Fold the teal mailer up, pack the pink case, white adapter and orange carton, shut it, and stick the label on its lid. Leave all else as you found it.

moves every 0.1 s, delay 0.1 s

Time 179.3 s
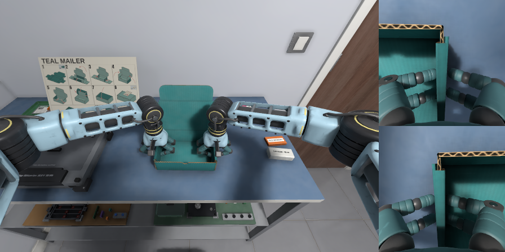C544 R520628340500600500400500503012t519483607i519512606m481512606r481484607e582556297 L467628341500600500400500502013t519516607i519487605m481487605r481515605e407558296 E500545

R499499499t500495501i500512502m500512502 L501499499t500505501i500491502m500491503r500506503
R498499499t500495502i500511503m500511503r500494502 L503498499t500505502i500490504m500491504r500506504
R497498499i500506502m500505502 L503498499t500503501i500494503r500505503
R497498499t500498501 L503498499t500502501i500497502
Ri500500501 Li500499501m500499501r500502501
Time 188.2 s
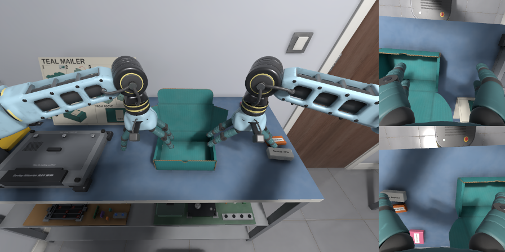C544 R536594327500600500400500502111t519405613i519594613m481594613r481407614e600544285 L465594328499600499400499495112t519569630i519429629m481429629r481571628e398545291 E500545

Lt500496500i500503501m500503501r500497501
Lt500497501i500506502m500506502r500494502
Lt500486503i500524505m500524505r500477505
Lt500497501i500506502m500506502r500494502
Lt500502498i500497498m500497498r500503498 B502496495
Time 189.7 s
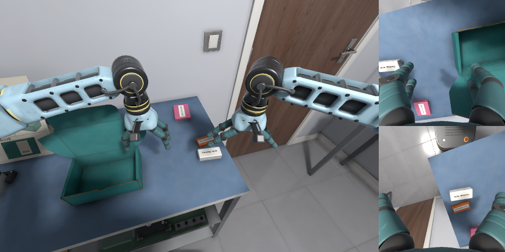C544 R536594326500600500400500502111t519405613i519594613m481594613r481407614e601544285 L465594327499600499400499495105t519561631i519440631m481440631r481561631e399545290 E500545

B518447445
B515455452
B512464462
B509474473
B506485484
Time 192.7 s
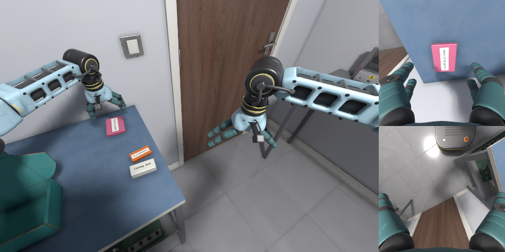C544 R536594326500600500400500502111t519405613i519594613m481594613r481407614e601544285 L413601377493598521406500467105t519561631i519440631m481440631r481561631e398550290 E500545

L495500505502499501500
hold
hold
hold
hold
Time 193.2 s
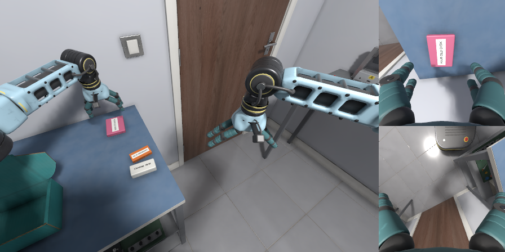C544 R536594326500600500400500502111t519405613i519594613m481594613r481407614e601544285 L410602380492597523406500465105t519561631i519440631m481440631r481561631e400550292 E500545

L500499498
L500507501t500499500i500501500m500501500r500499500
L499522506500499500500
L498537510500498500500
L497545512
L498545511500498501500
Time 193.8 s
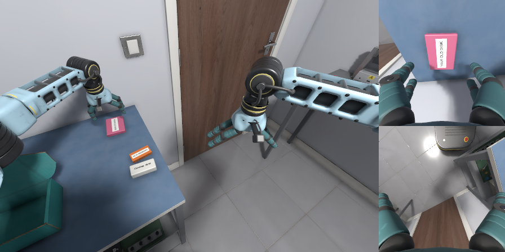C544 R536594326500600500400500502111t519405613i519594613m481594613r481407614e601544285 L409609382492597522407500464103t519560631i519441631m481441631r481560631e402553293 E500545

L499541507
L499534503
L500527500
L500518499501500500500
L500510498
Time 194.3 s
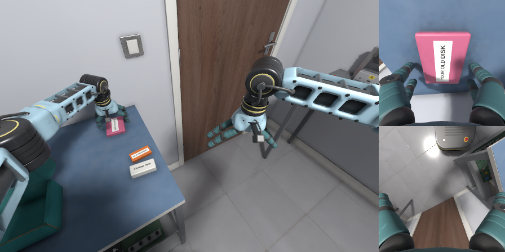C544 R536594326500600500400500502111t519405613i519594613m481594613r481407614e601544285 L409625385491597522407499462103t519560631i519441631m481441631r481560631e410560297 E500545

hold
hold
Lt500488500i500512500m500512500r500488500
hold
Lt500488500i500512500m500512500r500489500
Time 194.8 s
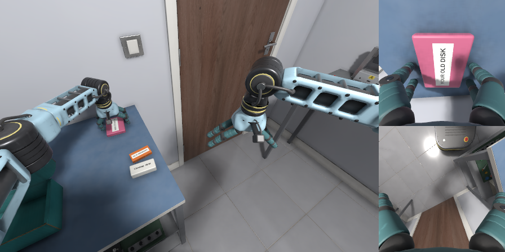C544 R536594326500600500400500502111t519405613i519594613m481594613r481407614e601544285 L409626385491597522407500462093t519554631i519445631m481446631r481555631e410561297 E500545

Lt500488500i500512500m500511500r500489500
Lt500497500i500504500m500503500r500497500
Lt500494501i500511501m500510501r500490501
Lt500489500i500518500m500519500r500483500
Lt500487500i500520500m500522499r500480499
L500495498m500520499
L500486498m500520499
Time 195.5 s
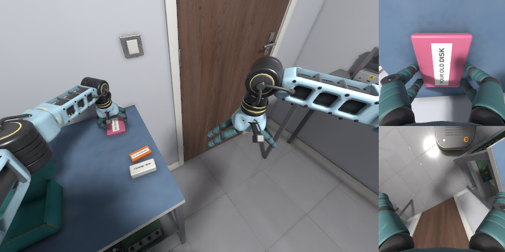C544 R536594326500600500400500502111t519405613i519594613m481594613r481407614e601544285 L409626385491597522407500462075t519545631i519454631m481455632r481545631e410561297 E500545

L500474498
L501465497
L502457496
L503450494
L503444492
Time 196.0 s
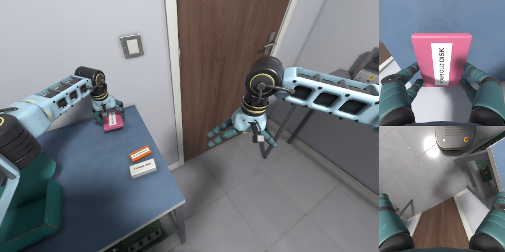C544 R536594326500600500400500502111t519405613i519594613m481594613r481407614e601544285 L409615385491597523407500462075t519545631i519454631m481455632r481545631e407557296 E500545

L503441491
L503450492
L502467494
hold
hold
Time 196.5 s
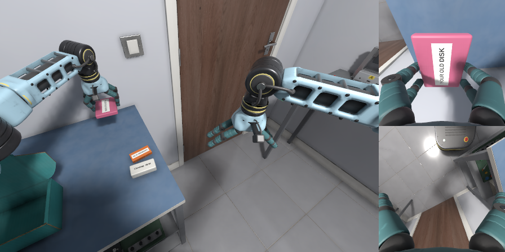C544 R536594326500600500400500502111t519405613i519594613m481594613r481407614e601544285 L410596383491597523407500462075t519545631i519454631m481455632r481545631e404548294 E500545

hold
L501499499
hold
hold
L516499483498503500500e491496494
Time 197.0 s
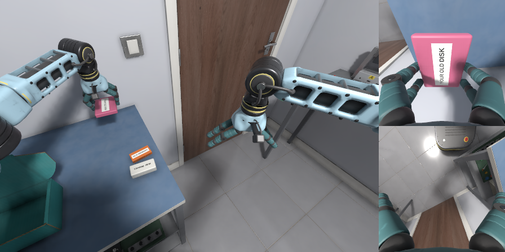C544 R536594326500600500400500502111t519405613i519594613m481594613r481407614e601544285 L410595383491597522407500462075t519545631i519454631m481455632r481545631e404548294 E500545

L531498467496506499500
L542497455495508499500
L546497450494509498500
L547497449493510498500
L548498450493510498500
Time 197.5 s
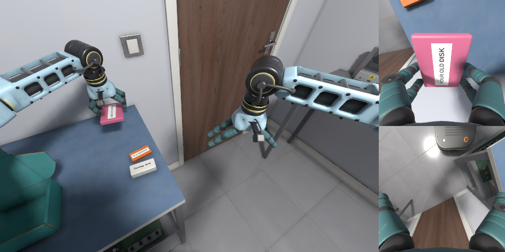C544 R536593326500600500400500502111t519405613i519594613m481594613r481407614e601544285 L423594369493598518404499471075t519545631i519454631m481455632r481545631e397546289 E500545

L548497450493510499500
L548497450493510499500
L548497450493510498500
L548497450493510498500
L548497450493510498500
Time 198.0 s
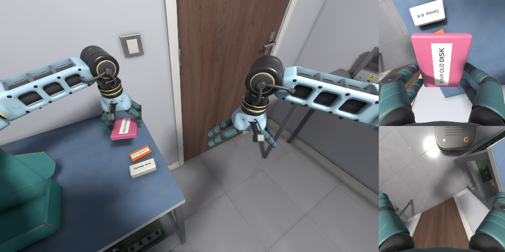C544 R536593326500600500400500502111t519405613i519594613m481594613r481407614e601544285 L443594349497599511401499484075t519545631i519454631m481455632r481545631e393546286 E500545

L548497450493510498500
L548497450493510499500
L545498452493509499500
L533498466495507499500
L518498481
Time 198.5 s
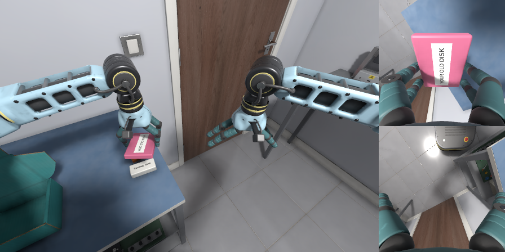C544 R536593326500600500400500502111t519405613i519594613m481594613r481407614e600544285 L462593329499600502400499498075t519545631i519454631m481455632r481545631e396546289 E500545

hold
hold
L500499498
hold
B499503502
B496510509
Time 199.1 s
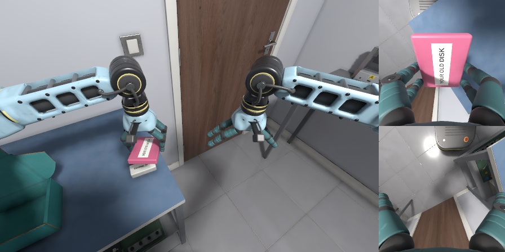C544 R536593326500600500400500502111t519405613i519594613m481594613r481407614e601544285 L465593326500600500400500501075t519545631i519454631m481455632r481545631e398546290 E500545

B492521519
B488532530
L494499497500500499500 B485541539
L495500498 B481549547
B478555552
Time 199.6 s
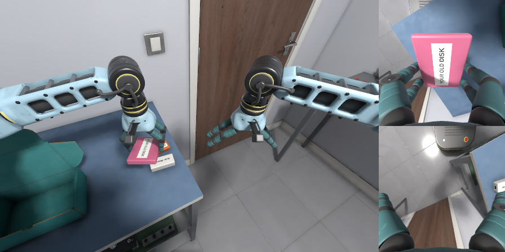C545 R535593326500600500400500502111t519405613i519594613m481594613r481407614e599544285 L464593326500600500400500501075t519545631i519454631m481455632r481545631e396546289 E500545

B476559556
B476561558
B476561558
B476559556
B478555553
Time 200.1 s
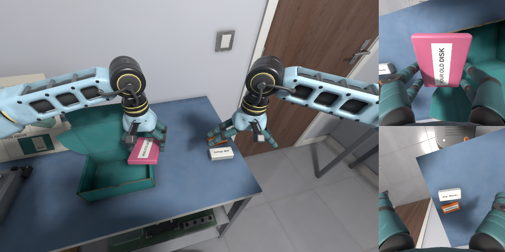C544 R536593326500600500400500502111t519405613i519594613m481594613r481407614e601544285 L465593326500600500400500501075t519545631i519454631m481455632r481545631e398546290 E500545

B480549547
B484542540
B488533531
B492522521
B496511511
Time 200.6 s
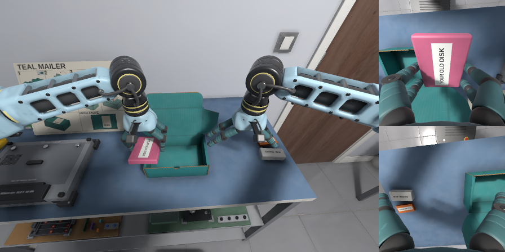C544 R537593327500600500400500502111t519405613i519594613m481594613r481407614e602544286 L465593326500600500400500501075t519545631i519454631m481455632r481545631e399546291 E500545

hold
hold
hold
hold
hold
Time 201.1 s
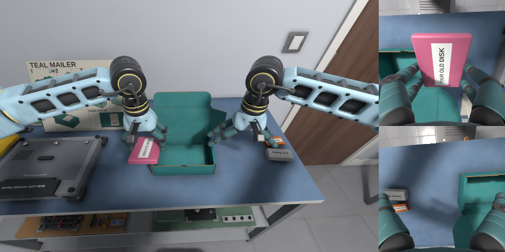C544 R536593326500600500400500502111t519405613i519594613m481594613r481407614e600544285 L464593326500600500400500501075t519545631i519454631m481455632r481545631e397546290 E500545

hold
hold
hold
R518499496 L517505508504500500500
R535499494500499500500 L533510516508499500500
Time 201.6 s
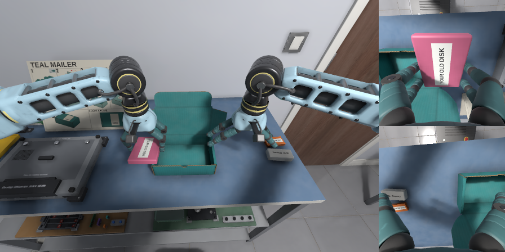C544 R536593326500600500400500502111t519405613i519594613m481594613r481407614e600544285 L465593326500600500400500501075t519545631i519454631m481455632r481545631e397546290 E500545

R550499492 L547514523512499500500
R556500492 L552515525513499500500
R554500491 L553516526514499500500
R549499492 L549516524513499500500
R537499493499499499500 L538512519511499499500
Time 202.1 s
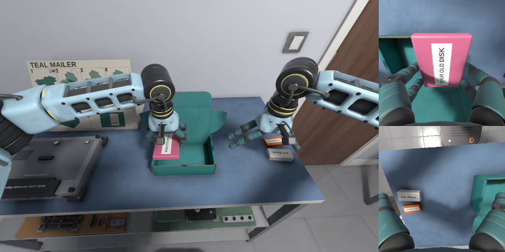C544 R554593324499600501400499501111t519405613i519594613m481594613r481407614e611546273 L481599335499599514400499499075t519545631i519454631m481454632r481545631e411547298 E500545

R526499495 L526508513508500499500
R513499497 L514504507
hold
hold
hold
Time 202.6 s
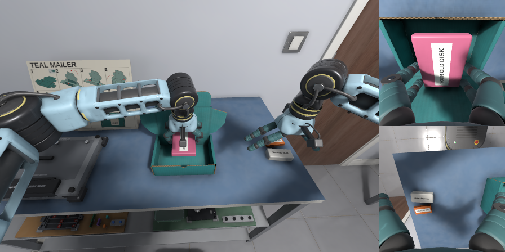C544 R564593323500600500400500500111t519405613i519594613m481594613r481407614e615547266 L492602341499597524400500499075t519545631i519454631m481454632r481545631e421548301 E500545

hold
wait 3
R498498499 L498499499
hold
hold
hold
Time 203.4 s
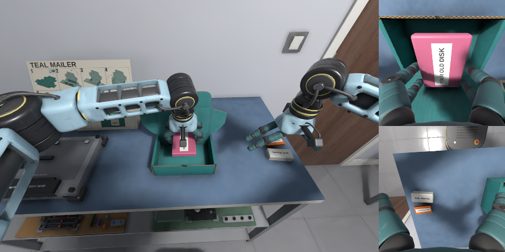C544 R564593323500600500400500500111t519405613i519594613m481594613r481407614e616547266 L492602341500597524400500499075t519545631i519454631m481454632r481545631e421548301 E500545

L499512499
L499525499
L499536499
L498540499
L499540499
L499538499
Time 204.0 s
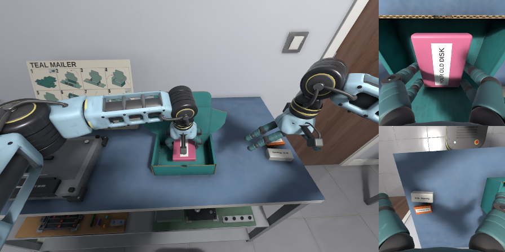C544 R564593323500600500400500500111t519405613i519594613m481594613r481407614e616547266 L492612342499597524400500499075t519545631i519454631m481454632r481545631e421553301 E500545

L499530499
L499522498t500491500i500514500m500515500r500486500
L498513498t500497500i500505500m500505500r500495500
Lt500501500i500499500m500499500r500501500
L499501499t500503500i500497500m500497500r500503500
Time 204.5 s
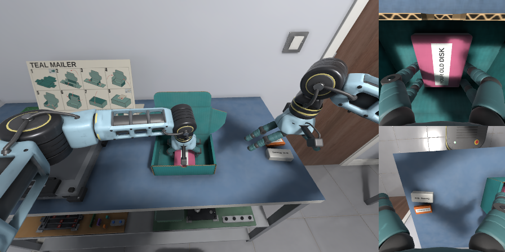C544 R564593323500600500400500500111t519405613i519594613m481594613r481407614e616547266 L492625341499597524400500499075t519545631i519454631m481454632r481546631e422558301 E500545

Lt500505500i500495500m500495500r500505500
R499500499 Lt500515500i500486500m500486500r500514500
Lt500513500i500484499m500489500r500512500
Lt500508500i500485499
Lt500501500i500494499r500503499
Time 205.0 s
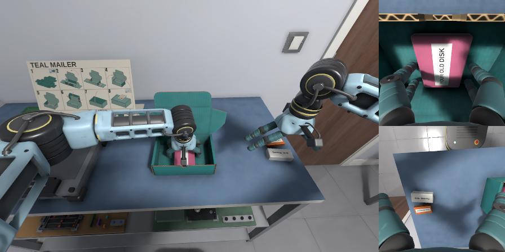C544 R564593323500600500400500500111t519405613i519594613m481594613r481407614e616547267 L492625342500597524400500499100t519559631i519442632m481443632r481557632e422559301 E500545

Li500501500
Li500504501
hold
Li500502500
Li500502500
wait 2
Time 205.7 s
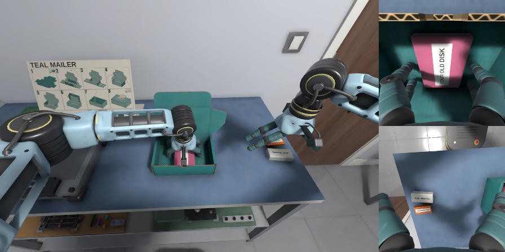C544 R564593323500600500400500500111t519405613i519594613m481594613r481406614e616547266 L492625342500597524400500499103t519560631i519440631m481441632r481560631e422559301 E500545

R512504511501501500500t500513509i500487509m500487509r500513509 L499487499e498491500
R524509524501503500500 L499473499
R534513534501504500500i500487508m500488507r500513508 L499455499
R538515537501504500500t500510506i500489507m500489507r500511507 L498445498
R537515536501504500500t500510506i500489507m500490507r500510506 L488446496499500500500
R535514534501504499500t500510506i500488508m500488507r500514508 L476453492498500500500
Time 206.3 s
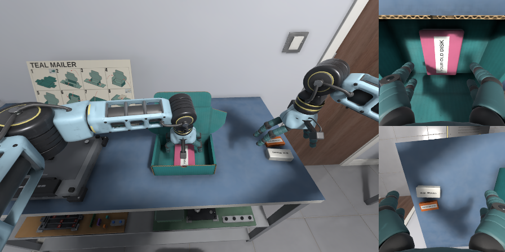C544 R575597333499600500400499504111t519421624i519579623m481579623r481422624e615549268 L492611341500597524400500499103t519560631i519441631m481441632r481560631e419551301 E500545

R527510526501503499500t500505502i500496502m500495502r500504501 L459467487496500500500
R518507518501502499500t500511505i500485506m500484506r500515506 L446478483494500500500
R510503509t500504503i500494503m500496503r500503502 L437486481492500500500
R504501504i500496502m500499501r500501501 L434489480492500500500
Rt500501501m500500501r500500501 L434490479492500500500
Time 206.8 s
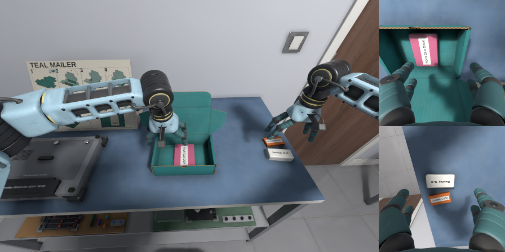C544 R585601342499600500400499508111t519433630i519565631m481565630r481435630e613550271 L476600337500598519400500499103t519560631i519441631m481441632r481560631e406548295 E500545

L434490479492500500500e453497463
Rr500501501 L434491479492500501500
L434491479492501501500
L434491479492501501500
L436491480492500500500
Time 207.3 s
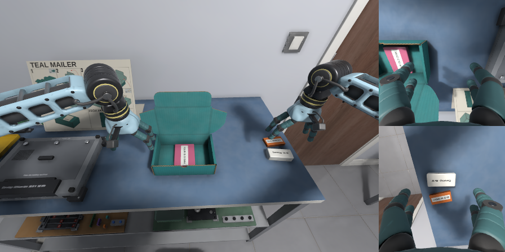C544 R585601343500600500400500508111t519434631i519566631m481566631r481434631e613550271 L449596329501600509400501500103t519560631i519441631m481441632r481560631e386547280 E500545

L448493483493500500500
L463495488495500501500
L479497493497500501500
hold
hold
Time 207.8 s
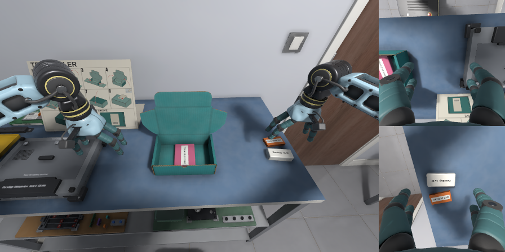C544 R585601343500600500400500508111t519434631i519566631m481566631r481434631e613550271 L430593323501600501400501500103t519560631i519441631m481441632r481560631e377548268 E500545

hold
hold
R501516499t500503501i500495502m500497501r500504501e499500501
R501533499t500507502i500488503m500489503r500511503
R502545499t500503501i500494502m500496502r500504502
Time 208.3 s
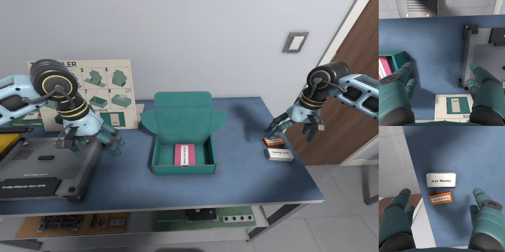C544 R585604343500600500400500508111t519436632i519564631m481564632r481436632e613550271 L429593323500600500400500500103t519560631i519441631m481441632r481560631e377548267 E500545

R502547499t500499499i500502499m500502499r500498499
R502542499i500506498
R501536499
R500528499
R500522499t500499500
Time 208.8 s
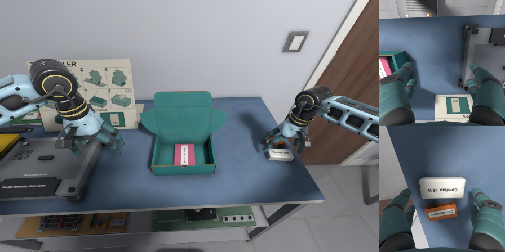C544 R586621343500600500400500508111t519436631i519564631m481564632r481436631e613554272 L429593323500600500400500500103t519560631i519441631m481441632r481560631e377548267 E500545

R500514499
hold
hold
Rt500506500i500494500m500495500r500506500
Rt500512500i500488500m500489500r500512500
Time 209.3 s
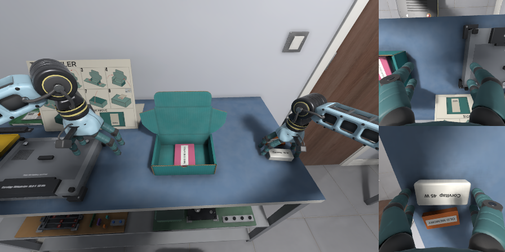C544 R586626343500600500400500508111t519435631i519564631m481564631r481436631e612556272 L429593323500600500400500500103t519560631i519441631m481441632r481560631e377548267 E500545

Rt500512500i500488500m500489500
Rt500511500i500489500m500489500r500511500
Rt500510500i500490500m500490500r500510500
Rt500501500i500501500m500491500r500504500
Rt500498500m500497500r500504500
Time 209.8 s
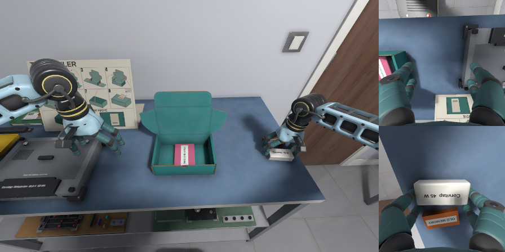C544 R586626343500600500400500508086t519450631i519552631m481549632r481452631e612556272 L429593323500600500400500500103t519560631i519441631m481441632r481560631e377548267 E500545

Rm500497499r500503499
Rt500506500i500490501m500495500r500507500
Rt500513500i500481501m500486500r500514500
Rt500517500i500475500m500481499r500520499
Rr500516499
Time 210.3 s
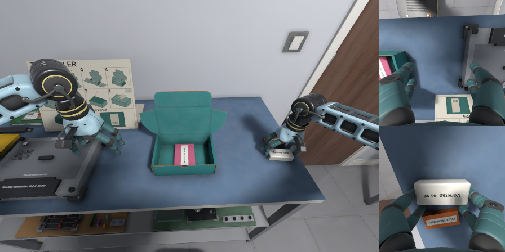C544 R586626343500600500400500508085t519451631i519552631m481539632r481461631e612556272 L429593323500600500400500500103t519560631i519441631m481441632r481560631e377548267 E500545

R500498499t500518500i500472499m500487498r500513498
R500489499t500514500i500479500m500498500r500501500
R500479499t500511500i500484500m500506501r500494501
R500470499t500509500i500487500m500510501r500490501
R499463499t500507501i500489501m500511501r500489501
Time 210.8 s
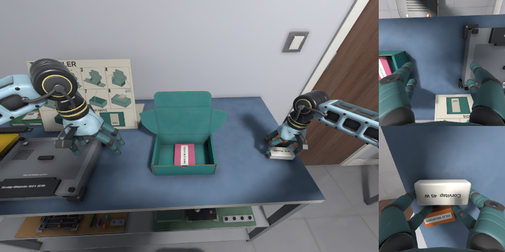C544 R586622343500600500400500508084t519451631i519552631m481529631r481471631e613555272 L429593323500600500400500500103t519560631i519441631m481441632r481560631e377548267 E500545

R499454499t500506500i500490500m500509500r500491500
R499447498t500505500i500491501m500507500r500493500
R499442498
R500443498t500509501i500485501m500497500r500503500
R500458499t500513500i500479500m500490499r500510499
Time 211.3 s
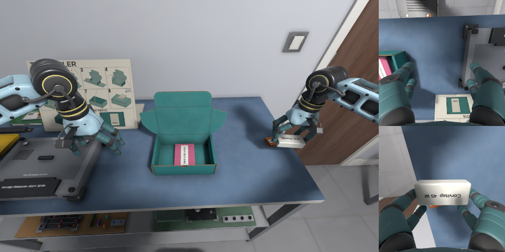C544 R586602343500600501400500508085t519451631i519553630m481540631r481460631e613550271 L429593323500600500400500500103t519560631i519441631m481441632r481560631e377548267 E500545

Rt500517500i500472499m500483498r500517498
Rt500516500i500475500m500488499r500512499
Rt500512501i500481501m500499500r500501500
Rt500509501i500485501m500507501r500493501
Rt500508501i500487501m500511501r500489501
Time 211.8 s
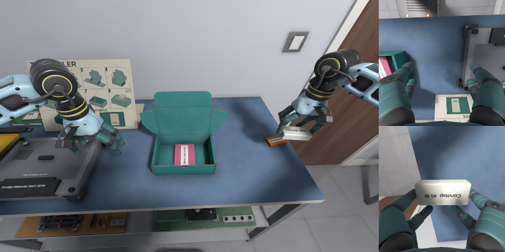C544 R586595343500600501400500508084t519451631i519552630m481528630r481473630e613548271 L429593323500600500400500500103t519560631i519441631m481441632r481560631e377548267 E500545

Rt500507501i500489501m500510501r500490501
Rt500506500i500491501m500508500r500492500
Rt500505500i500492501m500506500r500494500
Rt500507500i500488501m500501500r500499500
Rt500511501i500482501m500493500r500507500
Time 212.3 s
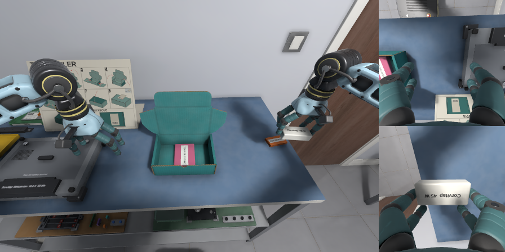C544 R586595343500600501400500508085t519450631i519552631m481540631r481461631e613548271 L429593323500600500400500500103t519560631i519441631m481441632r481560631e377548267 E500545

Rt500516500i500474500m500485499r500515499
Rt500518500i500472500m500484498r500516498
Rt500514500i500478500m500494499r500506499
Rt500511500i500483500m500504500r500496500
R489499495500499500500t500508500i500487501m500511501r500489501
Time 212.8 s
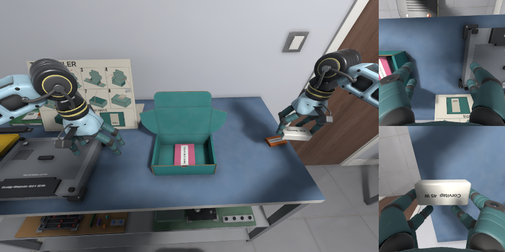C544 R586595343500600501400500508084t519451631i519552631m481526630r481474630e613548271 L429593323500600500400500500103t519560631i519441631m481441632r481560631e377548267 E500545

R468501489t500506500i500489501m500512501r500488501e497497504
R449502483500498500500i500491501m500510501r500490501e495496507
R438502479t500505501i500492501m500507500r500493500
R434502480499498500500m500505500r500495500
R433503482t500507501i500488501m500499500r500501500
